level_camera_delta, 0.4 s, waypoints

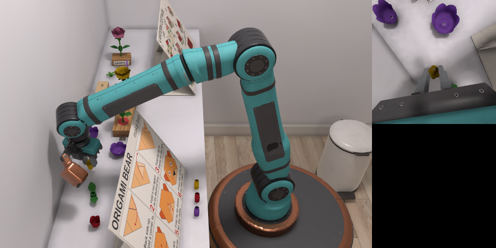R -321 999 910, 6 98 16, 94 0 -33, 22. Base. Camera 1048, 0 67 74, 100 0 0

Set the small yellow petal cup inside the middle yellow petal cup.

R523392628500500500499 B500500500
